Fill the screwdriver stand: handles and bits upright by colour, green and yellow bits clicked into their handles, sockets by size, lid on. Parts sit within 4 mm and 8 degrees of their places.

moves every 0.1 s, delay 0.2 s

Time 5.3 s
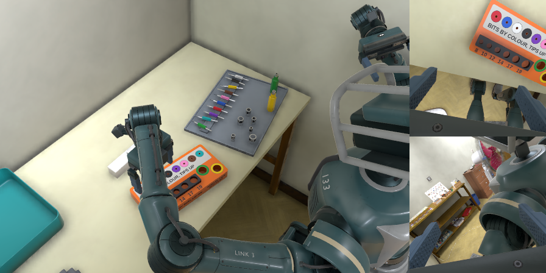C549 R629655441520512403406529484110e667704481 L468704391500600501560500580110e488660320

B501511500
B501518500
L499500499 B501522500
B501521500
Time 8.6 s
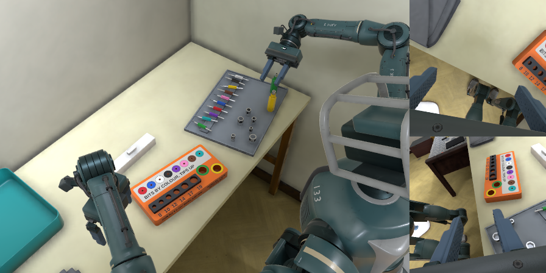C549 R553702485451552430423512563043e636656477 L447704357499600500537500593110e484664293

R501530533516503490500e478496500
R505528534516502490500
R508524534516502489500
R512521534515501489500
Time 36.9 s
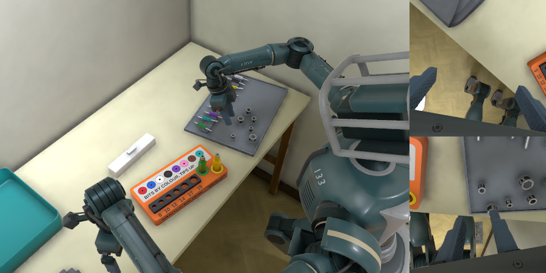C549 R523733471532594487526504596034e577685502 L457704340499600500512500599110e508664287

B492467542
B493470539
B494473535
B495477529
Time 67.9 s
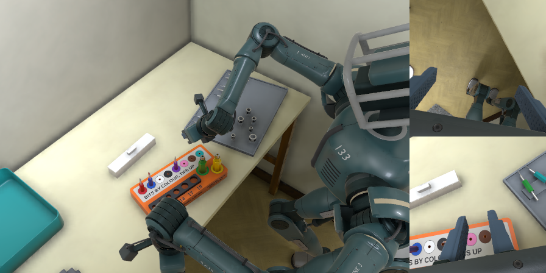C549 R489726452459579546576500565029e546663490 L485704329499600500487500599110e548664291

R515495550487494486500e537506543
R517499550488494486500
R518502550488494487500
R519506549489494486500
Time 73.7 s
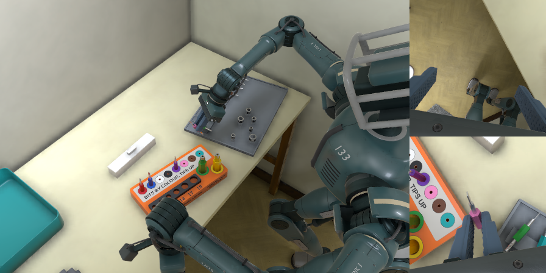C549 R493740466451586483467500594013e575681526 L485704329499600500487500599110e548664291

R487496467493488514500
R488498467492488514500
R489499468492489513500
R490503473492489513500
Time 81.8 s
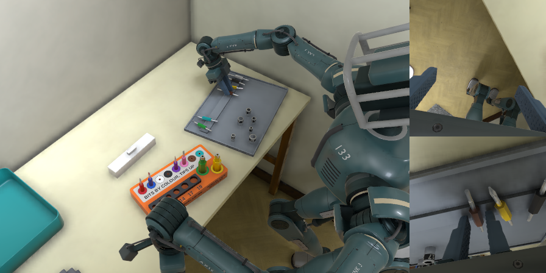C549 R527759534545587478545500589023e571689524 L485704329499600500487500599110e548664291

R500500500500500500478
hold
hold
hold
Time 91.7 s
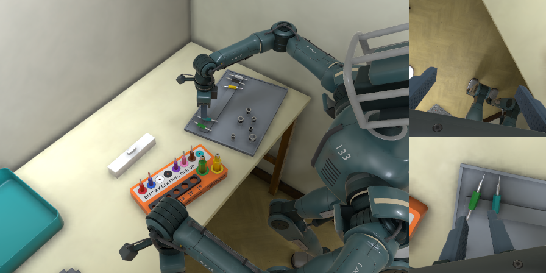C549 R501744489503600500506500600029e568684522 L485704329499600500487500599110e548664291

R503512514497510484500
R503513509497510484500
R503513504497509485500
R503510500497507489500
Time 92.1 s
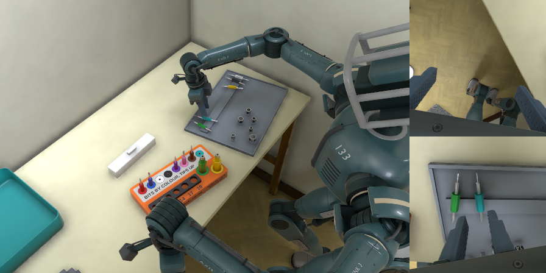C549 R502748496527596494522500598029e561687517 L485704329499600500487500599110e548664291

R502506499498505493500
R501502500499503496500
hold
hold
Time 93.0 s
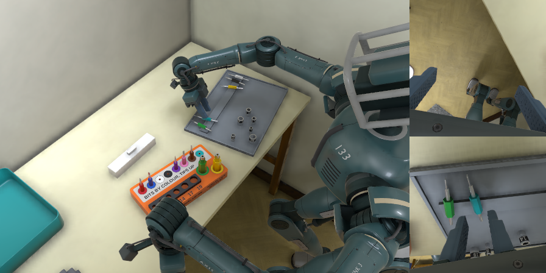C549 R503752496541590486532500595029e555691511 L485704329499600500487500599110e548664291

R500513500
R500511500
R501507501
hold
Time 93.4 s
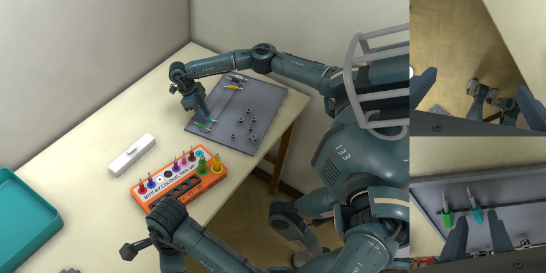C549 R503757496547587484532500595029e551695506 L485704329499600500487500599110e548664291

hold
R499499500500500500472
hold
hold
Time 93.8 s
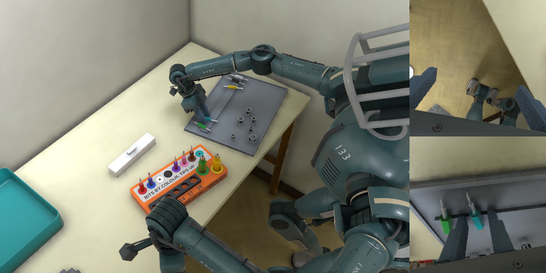C549 R503759496547587484531500595029e551696506 L485704329499600500487500599110e548664291

hold
R500501500
hold
hold
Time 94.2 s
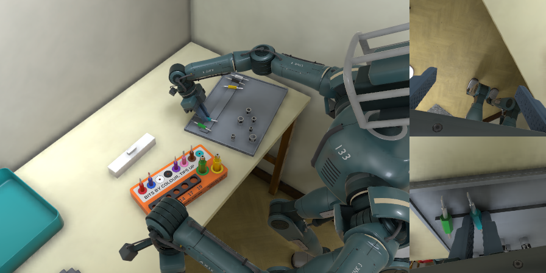C549 R503759496547587484531500595013e551696505 L485704329499600500487500599110e548664291

hold
R500499500
R500497500
R500493500
R500490499
R500488498501497502500
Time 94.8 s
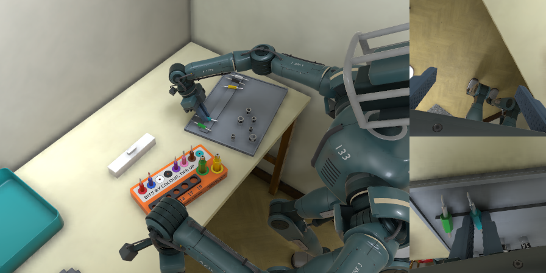C549 R503758496547587484531500595013e551696506 L485704329499600500487500599110e548664291

R499487496502495505500
R498488493503492509500
R497491491503489512500
R497492490502487514500
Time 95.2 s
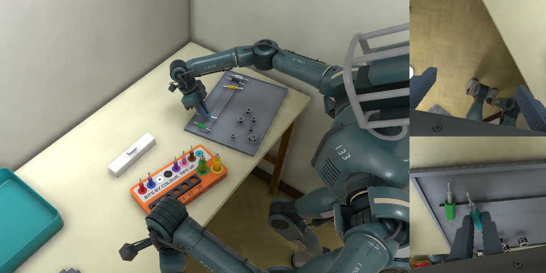C549 R503753495543589488526500596013e553692508 L485704329499600500487500599110e548664291

R497492489501487514500
R496493489501488514500
R496494488501488514500
R496493487500487514500
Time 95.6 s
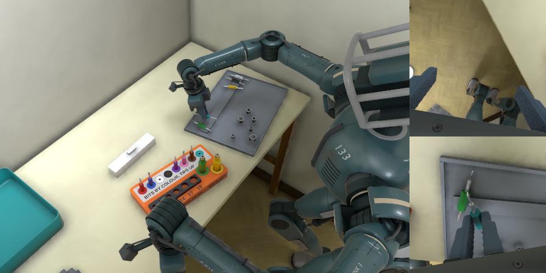C549 R502750491525597498507500600013e558688514 L485704329499600500487500599110e548664291

R496493486499487513500
R496494486498488513500
R497495486497488514500
R497494486497487514500e512497509
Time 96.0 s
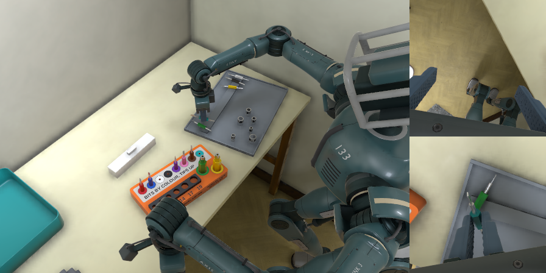C549 R500747485504600501488500599013e563686519 L485704329499600500487500599110e548664291

R497494485497487513500
R496495484496488513500
R497495484495488513500
R497494484494487513500
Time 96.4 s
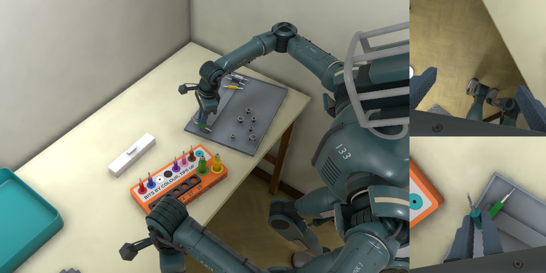C549 R498744478484599495470500595013e569685523 L485704329499600500487500599110e548664291

R497495483494487513500
R497495483494488513500
R498495483493488512500
R498495483492487511500
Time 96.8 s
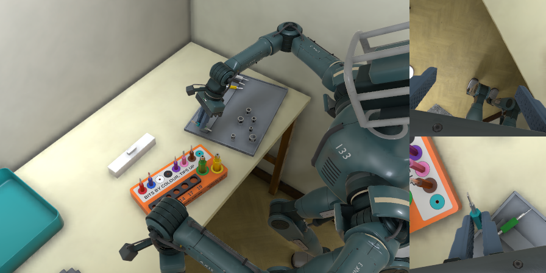C549 R497742471467593482452500588013e574687526 L485704329499600500487500599110e548664291

R498495482491487511500
R499496482491488511500
R499496482491488511500
R499497482490487510500
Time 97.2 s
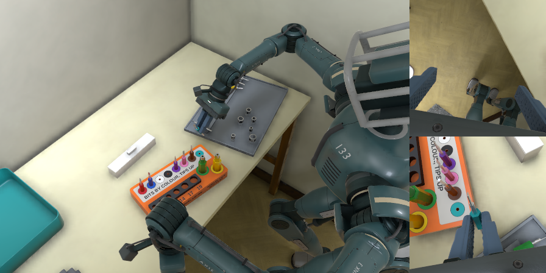C549 R496740463457583464436500577013e579690529 L485704329499600500487500599110e548664291

R500498482490487509500
R500501483489488509500
R500504485489488509500
R501506490489487508500
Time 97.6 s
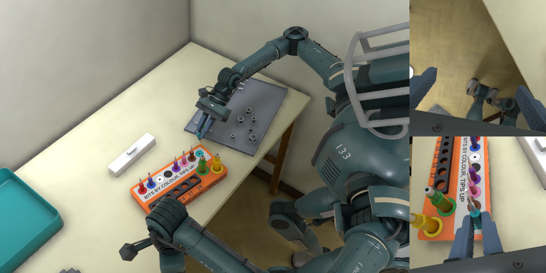C549 R496739455454569444423500563013e582694530 L485704329499600500487500599110e548664291

R501507493489488507500
R501506497491491506500
R501503499494494504500
R500501499497496502500
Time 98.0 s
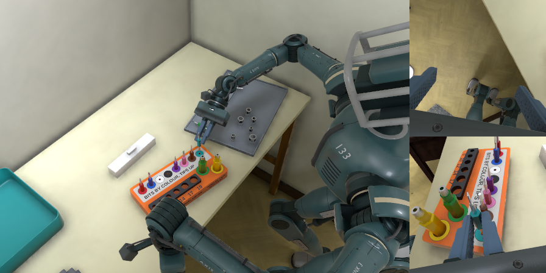C549 R496742451459554426413500549013e583701530 L485704329499600500487500599110e548664291

hold
R500500500
hold
hold
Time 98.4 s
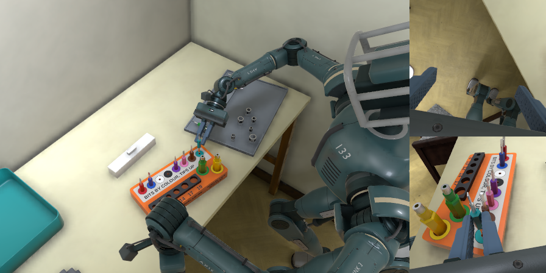C549 R496742451461549422411500545013e584704529 L485704329499600500487500599110e548664291

R500502499
R501504498
R501506499
R500506500
R500505500
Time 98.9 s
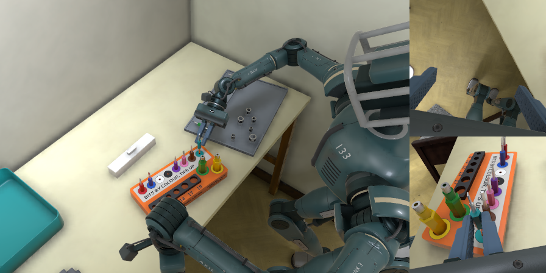C549 R497743451461549422411500545013e584705529 L485704329499600500487500599110e548664291

R500505499
R500506500501500500500
R500506500
R500505500
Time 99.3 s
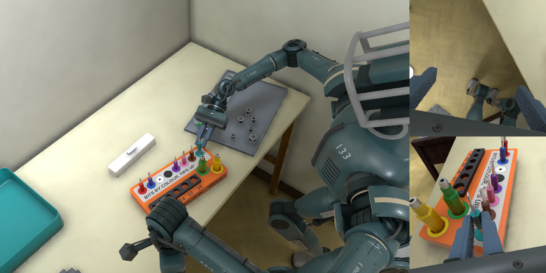C549 R497746451461550423411500545013e584706529 L485704329499600500487500599110e548664291

R500505500
R500505500
R500506500
R500506500
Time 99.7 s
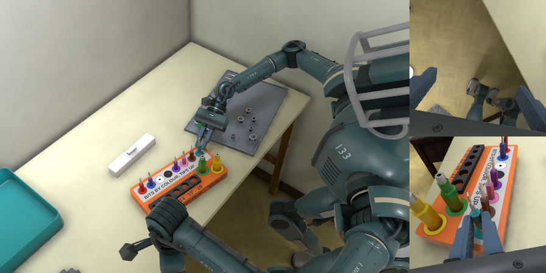C549 R497748451461550423411499545013e583707528 L485704329499600500487500599110e548664291

R500505500
R500505500
R500505500500500500513
hold
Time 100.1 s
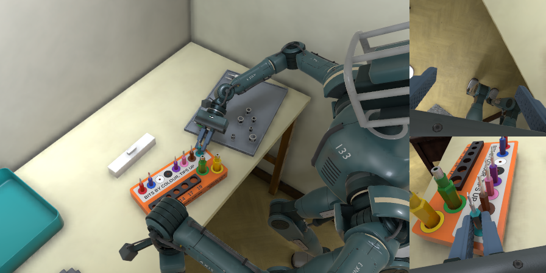C549 R497751451461550423411500545013e583708528 L485704329499600500487500599110e548664291

hold
hold
hold
hold
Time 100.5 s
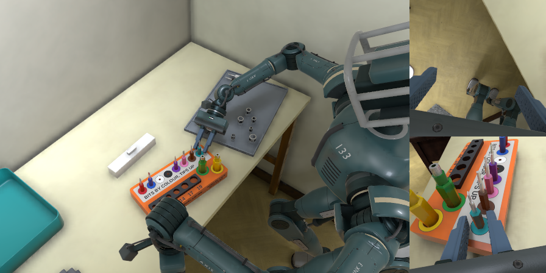C549 R497752451461550423411500545026e583708528 L485704329499600500487500599110e548664291

hold
hold
hold
hold
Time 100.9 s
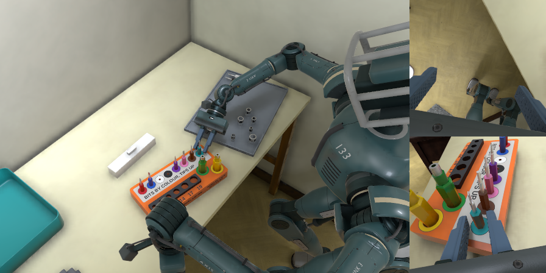C549 R497752451461550423411500545026e583708528 L485704329499600500487500599110e548664291

hold
R501499501
R501498503
R502496506e503494503
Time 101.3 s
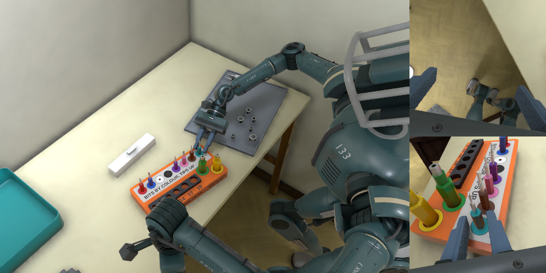C549 R497752451461550423411500545026e583708528 L485704329499600500487500599110e548664291

R504495508
R505494510
R506493511500500499503
R505492511502503498500
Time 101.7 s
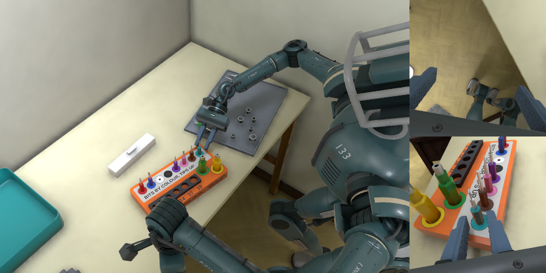C549 R498750453461550423411499545026e585706529 L485704329499600500487500599110e548664291

R502491511504506498500
R500491512507510496500
R500491512510512493500
R499490511511514492500
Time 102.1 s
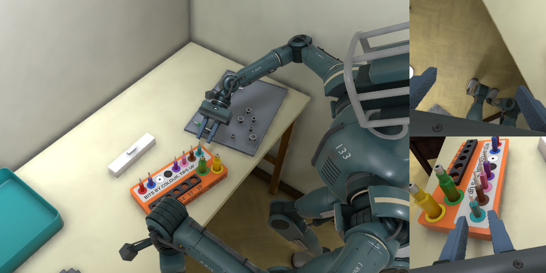C549 R499746459458555428414500551029e589703531 L485704329499600500487500599110e548664291

R499491511510514492500
R499491512509514491500
R499490513509515491500
R498490513509515490500
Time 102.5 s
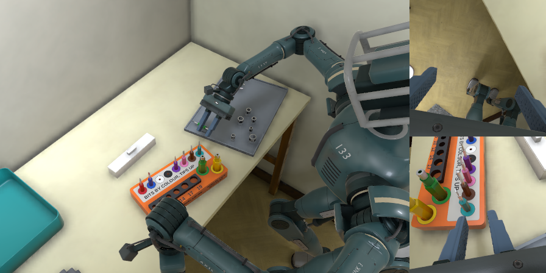C549 R499742464452570447426500567029e589695533 L485704329499600500487500599110e548664291

R498491513508515490500
R498491513508515489500
R499491513507514489500
R499491513506514489500
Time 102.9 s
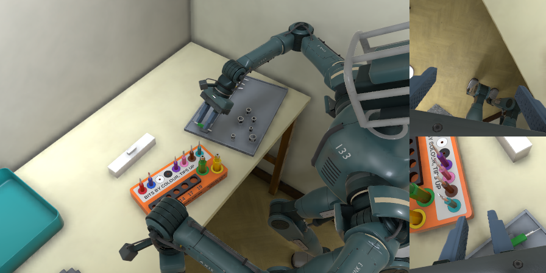C549 R499738469454582467443500582029e586690532 L485704329499600500487500599110e548664291

R499493514506514488500
R498494514506514488500
R498495514505514488500e483489491
R498497515504514487500e484490491
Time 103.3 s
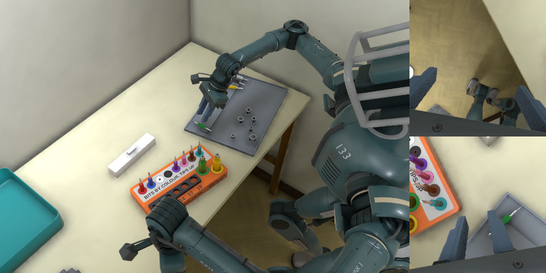C549 R498734475464592485461500592029e579687529 L485704329499600500487500599110e548664291

R498500516503514487500e485493491
R498505514502514487500
R499507513502514487500
R500510511502514487500
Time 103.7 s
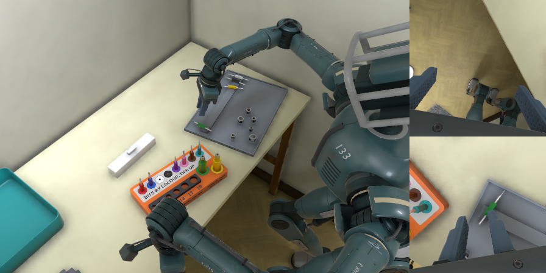C549 R497733482480598496482500598029e572683525 L485704329499600500487500599110e548664291

R500512509501514487500
R500513507500514487500
R501514506499514487500
R501514504498514488500
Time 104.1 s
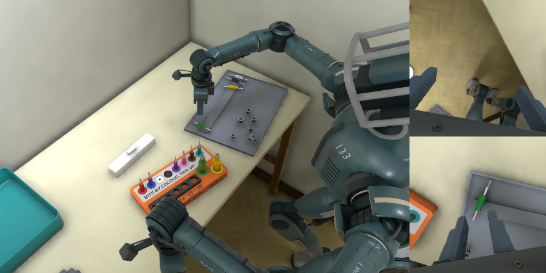C549 R497738486500600500503500600029e565683521 L485704329499600500487500599110e548664291

R502514503498514488500
R502514501497514488500
R502514500497514488500
R502514500496514488500
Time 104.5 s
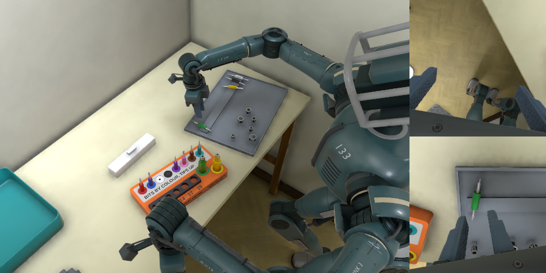C549 R498744488518598495525500597029e559686516 L485704329499600500487500599110e548664291

R502513499495514488500
R502512498494514488500
R502510497494513489500
R501507498496510492500
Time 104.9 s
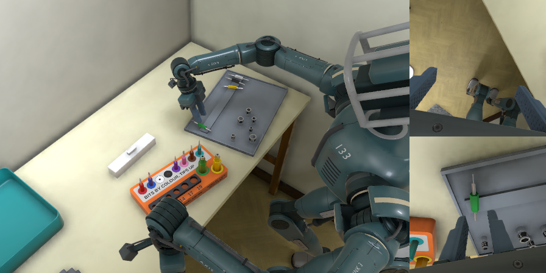C549 R498750488534592483545500589029e554690510 L485704329499600500487500599110e548664291

R500504499497507495500
R500502499
hold
R500500500500500500500
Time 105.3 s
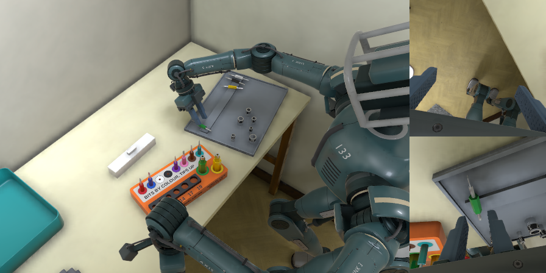C549 R499752487541587472557500582029e551694506 L485704329499600500487500599110e548664291

hold
hold
R500506500500501500500
R500513500500502500500
R500516500
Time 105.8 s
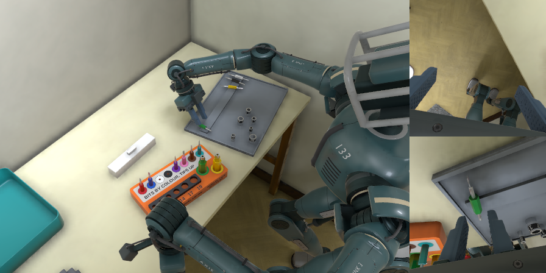C549 R499753487541587472557500582029e551694506 L485704329499600500487500599110e548664291

R500514500
R501508500
hold
R500500500
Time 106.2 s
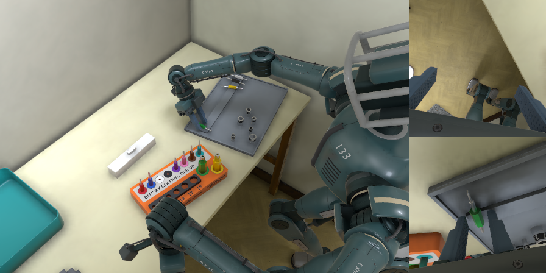C549 R499759487540587471559500581029e551697505 L485704329499600500487500599110e548664291

R499500500500500500472
hold
hold
hold
